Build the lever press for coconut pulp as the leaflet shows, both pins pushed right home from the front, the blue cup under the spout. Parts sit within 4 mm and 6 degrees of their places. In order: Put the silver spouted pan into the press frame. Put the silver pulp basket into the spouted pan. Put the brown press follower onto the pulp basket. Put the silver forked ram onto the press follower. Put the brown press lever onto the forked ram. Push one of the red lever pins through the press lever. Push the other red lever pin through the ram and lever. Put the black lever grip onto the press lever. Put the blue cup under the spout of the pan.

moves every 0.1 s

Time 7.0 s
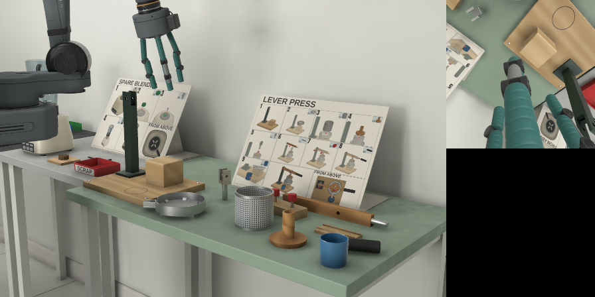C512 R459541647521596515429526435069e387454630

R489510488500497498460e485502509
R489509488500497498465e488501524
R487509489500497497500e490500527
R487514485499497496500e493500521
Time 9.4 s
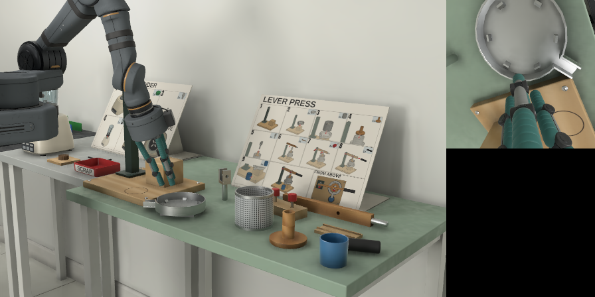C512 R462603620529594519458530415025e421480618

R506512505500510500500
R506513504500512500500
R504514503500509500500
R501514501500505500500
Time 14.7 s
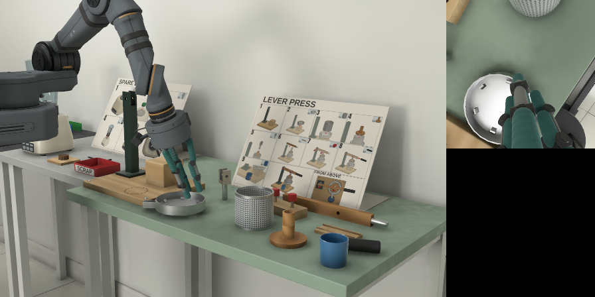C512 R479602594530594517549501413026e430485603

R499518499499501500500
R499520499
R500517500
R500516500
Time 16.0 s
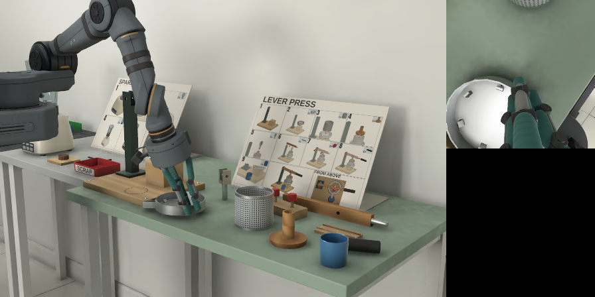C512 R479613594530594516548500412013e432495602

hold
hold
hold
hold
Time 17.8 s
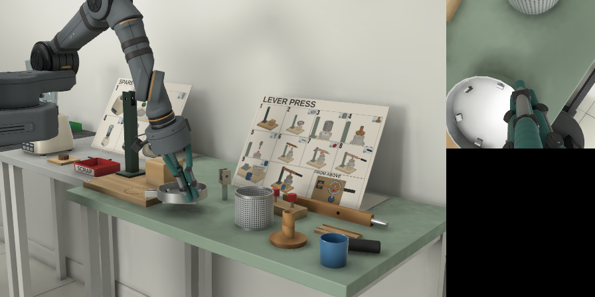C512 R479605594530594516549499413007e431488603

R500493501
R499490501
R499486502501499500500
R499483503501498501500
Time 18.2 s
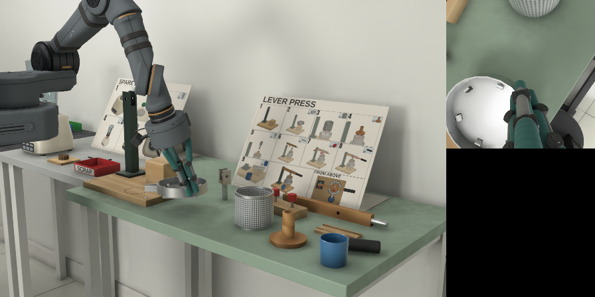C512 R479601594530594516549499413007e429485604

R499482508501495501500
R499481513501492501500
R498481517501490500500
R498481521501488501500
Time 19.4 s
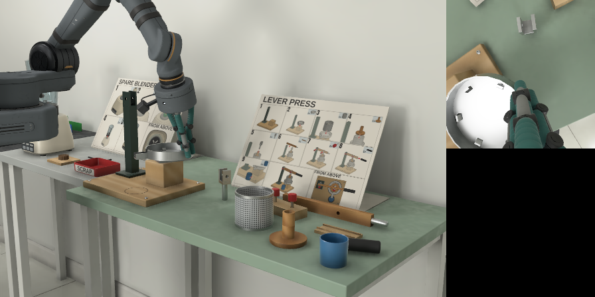C512 R475584625515594530587502451007e427473621

R497496532501485501500
R497496532501486501500
R496498530501487501500
R496499529502487501500
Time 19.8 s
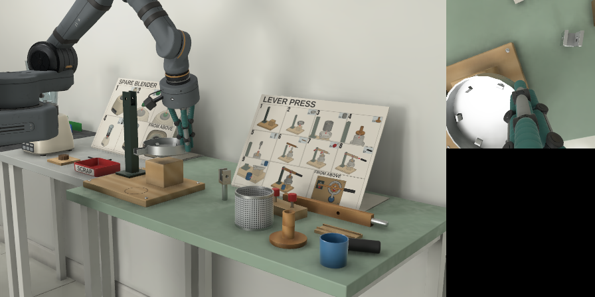C512 R473583638507594533596503471007e428473628

R497501526501489501500
R497502523501491501500
R498504519501494500500
R498506516501496500500
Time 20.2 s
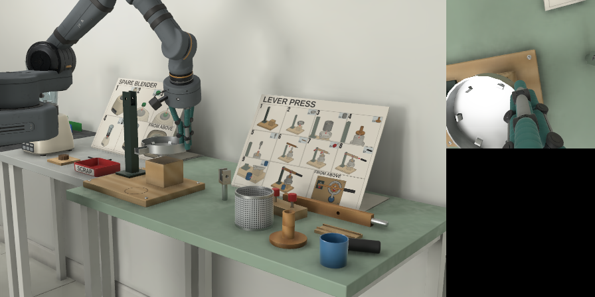C512 R472584649502594534599503485007e430474633

R498507511501497501500
R499506507
R500504504
R499502503
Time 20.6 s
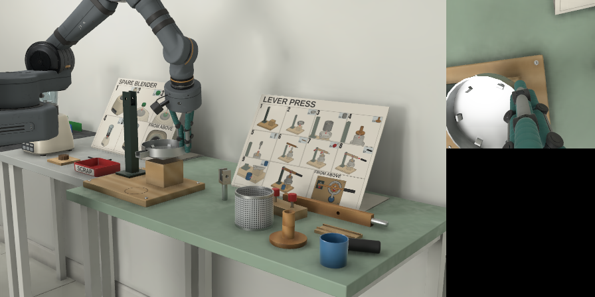C512 R472587652501594535599503488007e431476634

hold
R499500500
hold
hold
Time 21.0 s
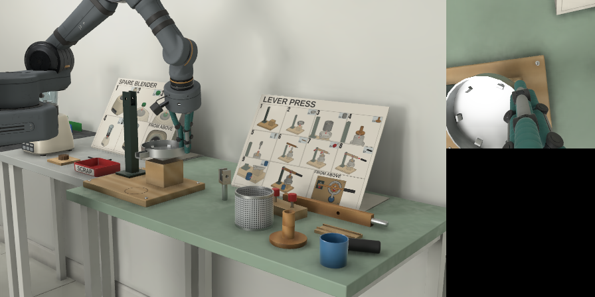C512 R471588653501594535599503488007e431476635

R500499500499500501500
hold
R500500500
R500502499501499500500
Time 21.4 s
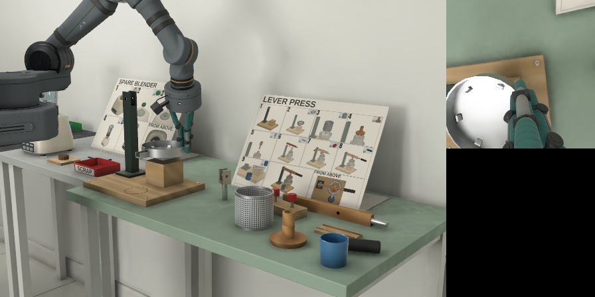C512 R471588653501594534599503487007e431476635

R501504499
R500504499
R500503500500499501500
R499503500
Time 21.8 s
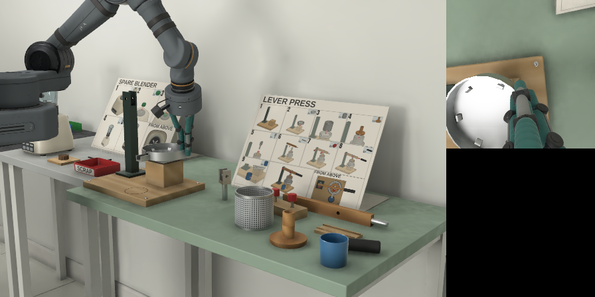C512 R472590653501594534599503489007e432478635

R499503500
R499503500
R499503500
R500503499
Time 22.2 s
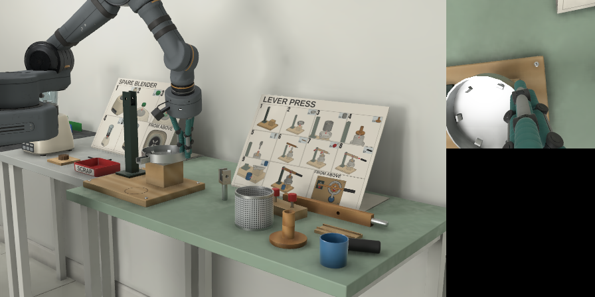C512 R472592653501594534599503489007e433479634

R500503499
R500503500
R499503500
R499503500
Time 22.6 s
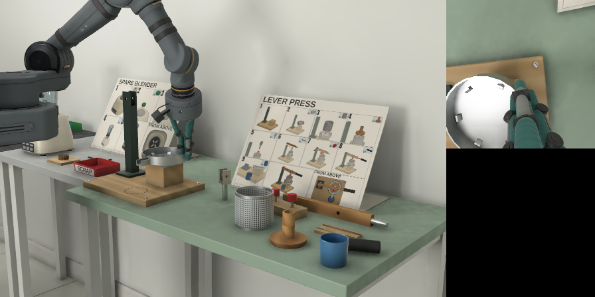C512 R472593653501594535599503489007e434479634

hold
R500499500
hold
hold
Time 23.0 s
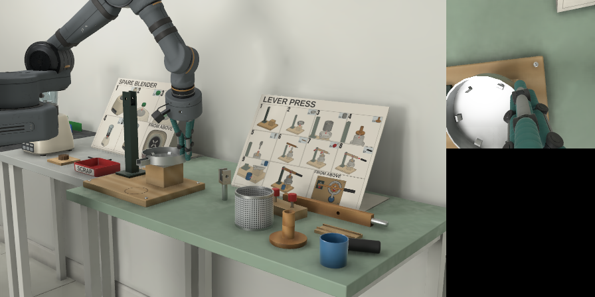C512 R472593653501594534599503489007e434479634

hold
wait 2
R499500500500500500514
hold
R499500500500500500500
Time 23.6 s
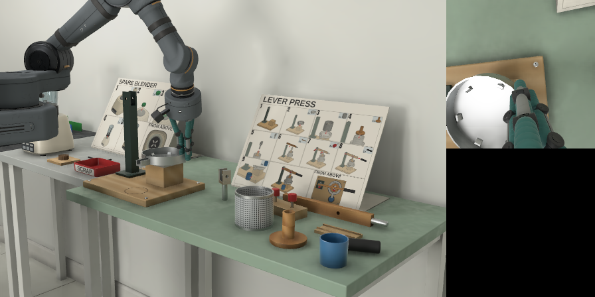C512 R472593653501594534599503489011e433479634

hold
hold
hold
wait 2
R500488500
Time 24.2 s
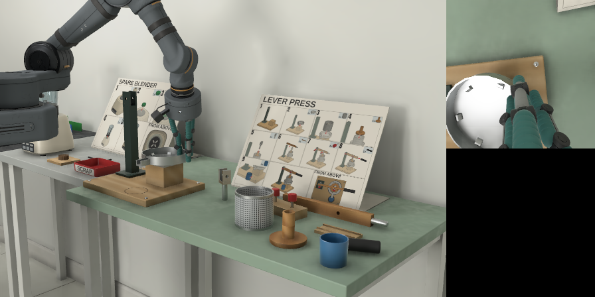C512 R472593653501594534599503489021e433479634

R502476498500500500540
R508472487498499498540
R516475475497498495540
R522484467495497491540
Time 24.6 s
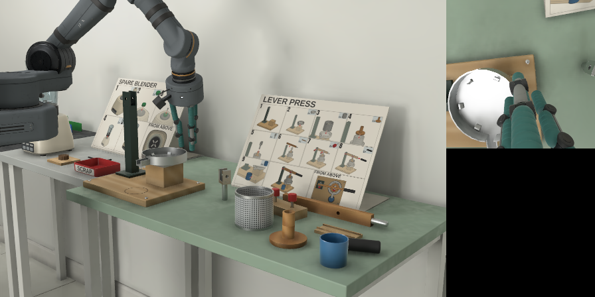C512 R475582647505595532600498490034e430473633

R525493462493496488540
R526497460491495487540
R526498459490494488540
R527500459489494489540
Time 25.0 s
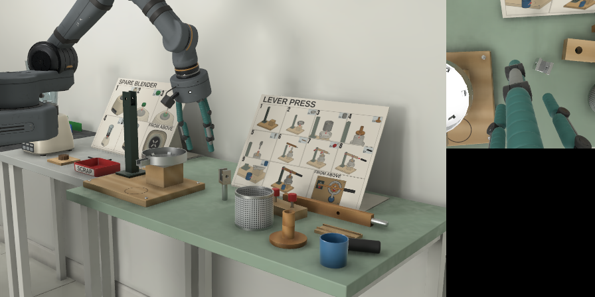C512 R487580630520596522598480499069e429473628

R528502458488494491540
R527502457488494494540
R527503457487494496539
R527504457487494498500
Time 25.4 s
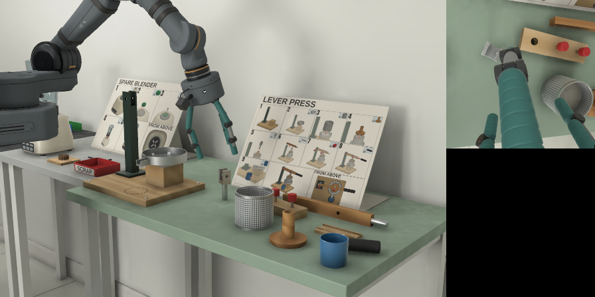C512 R499581612528596507595471513105e434476623

R526504458487494501500
R526506458486493504500
R526508458486493505500
R525510460489495505500
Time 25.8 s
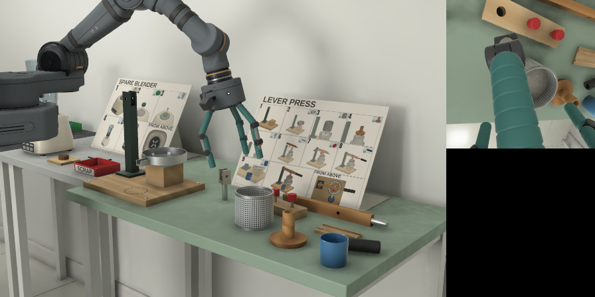C512 R511583594524597491594480528126e446482617

R522512463491497505500e525526486
R516515473494498503500
R509515485
R504509494
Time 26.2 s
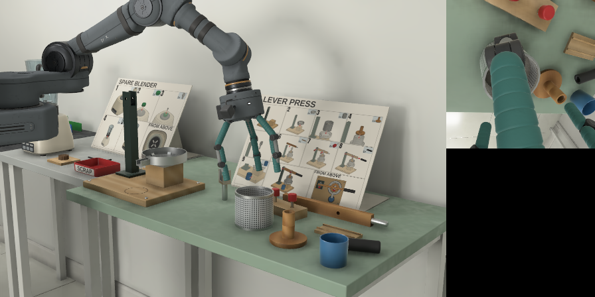C512 R518589582519597483594488533126e455492612

R501503499
R500500500
hold
R500502500
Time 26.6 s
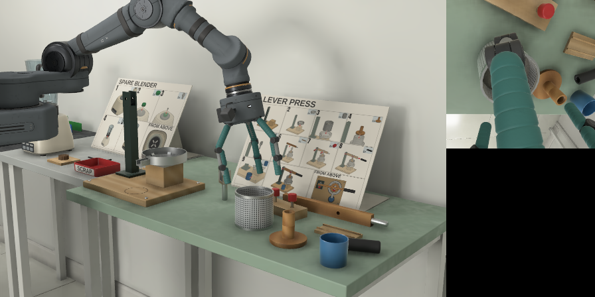C512 R519590581520597483593487533126e455492612

R500510501
R500518501
R500521501
R500519500
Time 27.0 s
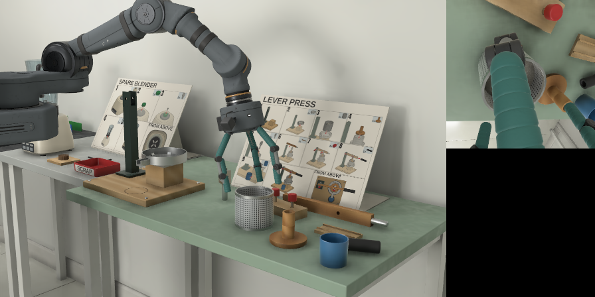C512 R519597581519597483594487533126e457496611

R500517500
R500517500
R500517501
R500516501
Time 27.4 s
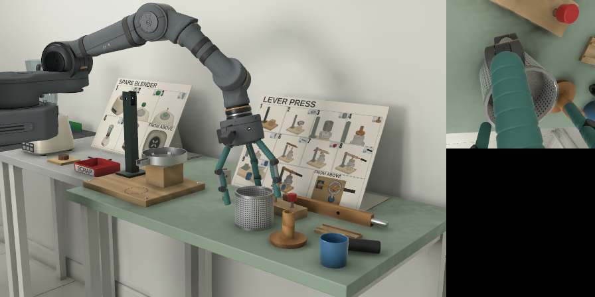C512 R519604581519597483594487533126e458501611

R500509500
R500503500
hold
R500500500500500500464
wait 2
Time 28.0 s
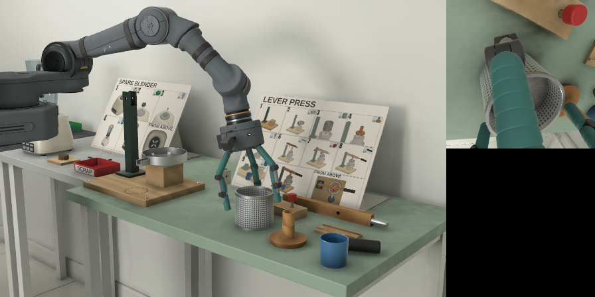C512 R519607581519597483594487533126e459502610

hold
hold
hold
hold
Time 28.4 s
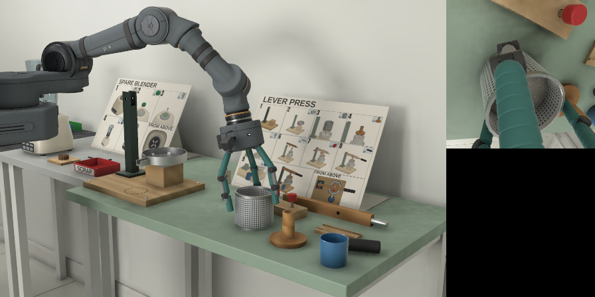C512 R519607581519597483594487533109e459502610

hold
hold
hold
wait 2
R500500500500500500490
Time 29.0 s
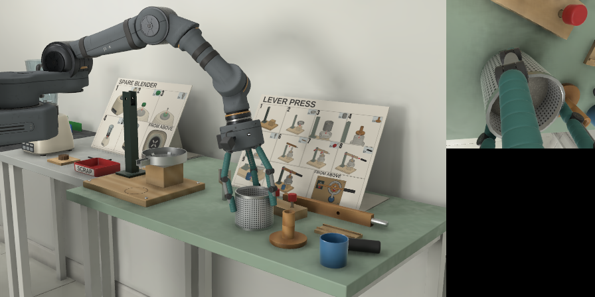C512 R519607581519597483594487533097e459502610

hold
hold
hold
hold
R499487501
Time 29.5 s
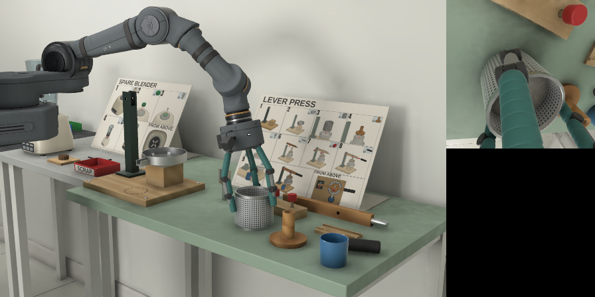C512 R518606581519597483594487533097e459502610

R497474504
R490464513
R481462523
R476465531
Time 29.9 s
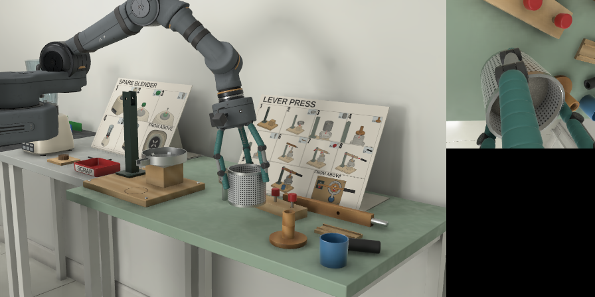C512 R513592588520596483593486533097e453491615

R472470535
R470475536e469475529
R469478537
R468480538
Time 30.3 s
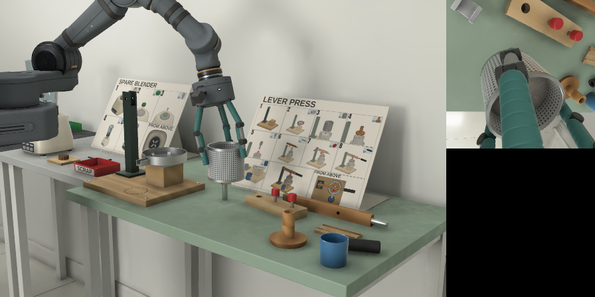C512 R499582604520596483593486533097e439480627

R468482539
R468484539
R467485539
R467485540
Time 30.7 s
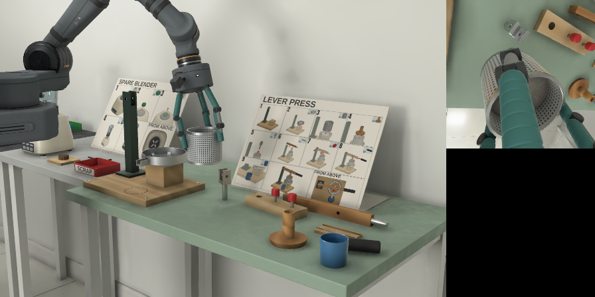C512 R485575621520596483593486533097e425471638

R467486540
R467488540
R467490540
R467492541
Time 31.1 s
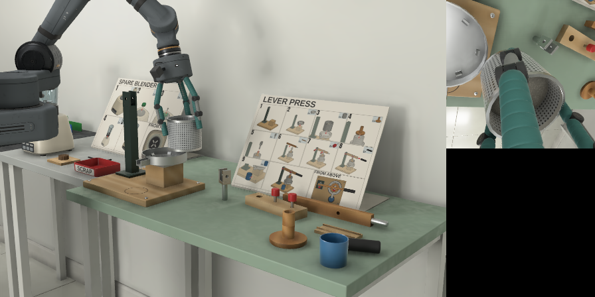C512 R470571638520596483593487533097e411465648

R467495541e470495519
R468503539e474499518
R470510535e482504517
R480516524e493504512
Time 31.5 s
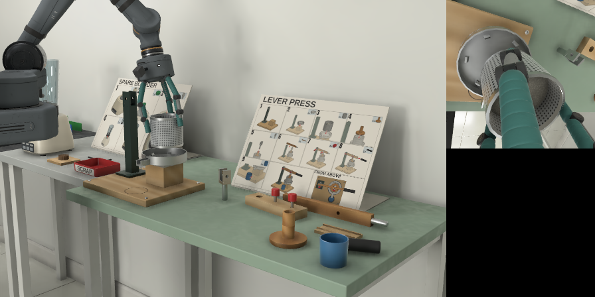C512 R457573653520596482594487533097e399464655

R490518512e502506507
R497513504
hold
hold
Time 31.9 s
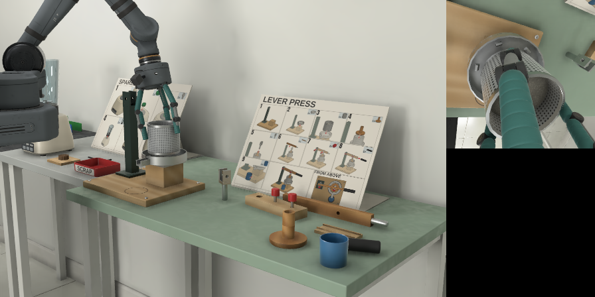C512 R455578655519597483594487533097e400466657

R499498500
hold
R500501500
R500503500
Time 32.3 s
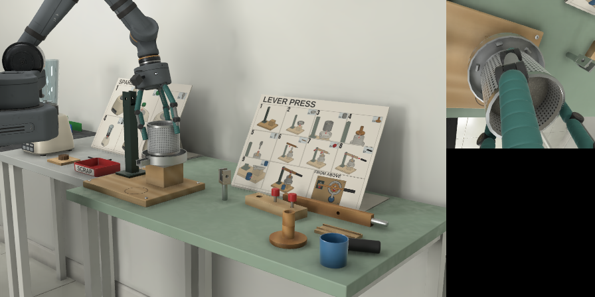C512 R455579655519597483594487533097e400466658

R500503500
R500503500
R500503500
R500503500
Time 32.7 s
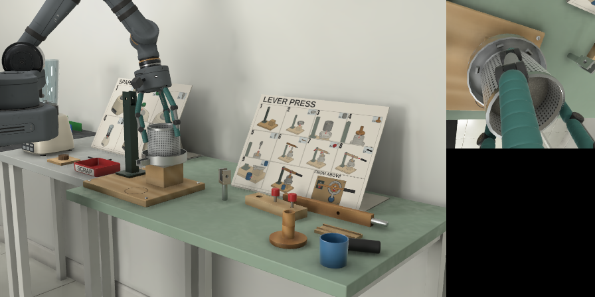C512 R456580655519597483594487533097e401467658

R500502500
R499502500
R499503500
R499503500
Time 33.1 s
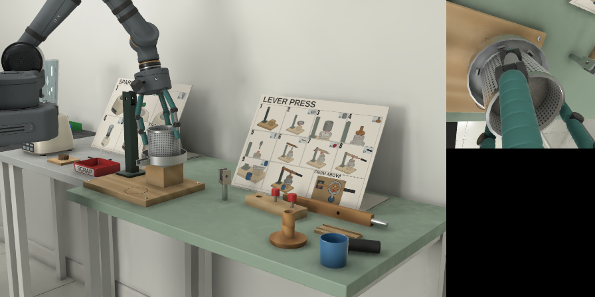C512 R456582655519597483594487533097e402468658

R500503500
R500503500
R499503500
R499503500
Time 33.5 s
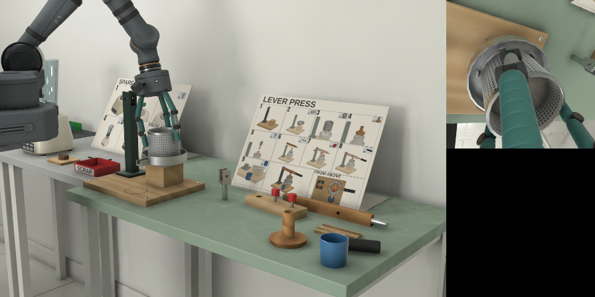C512 R456583655519597483594487533097e403469658

hold
R499499500
hold
hold
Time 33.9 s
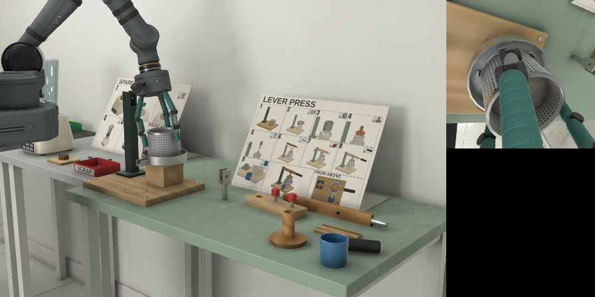C512 R455583655519597483594487533097e403469658

R500499500
hold
hold
R500500500500500500522
hold
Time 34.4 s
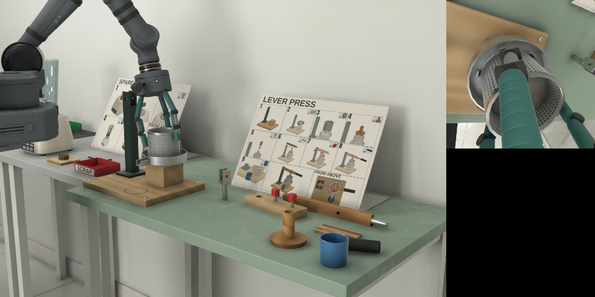C512 R455583655519597483594488533101e403469658

hold
hold
hold
hold
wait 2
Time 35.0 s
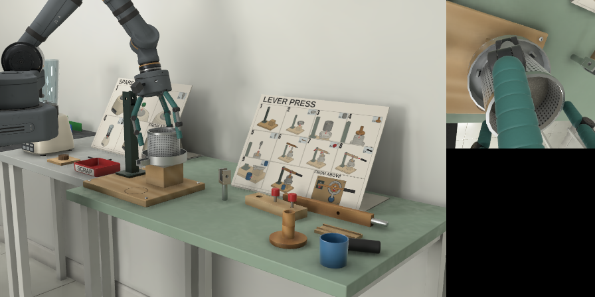C512 R455583655519597483594487533119e403469658

R500486500
R500471500500500500460
R502459498500501500460
R505454494500502499460
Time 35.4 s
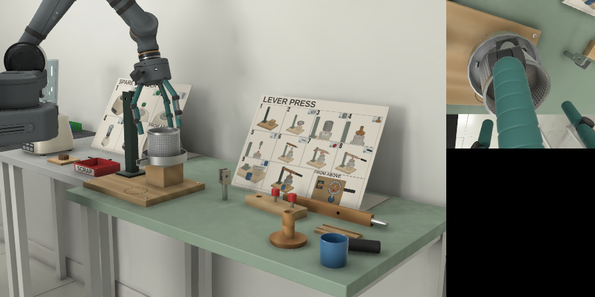C512 R456572655519597483594487533116e398464657

R513458483501506497460
R521466473503511496460
R525479467504514495460
R526490466504516494468
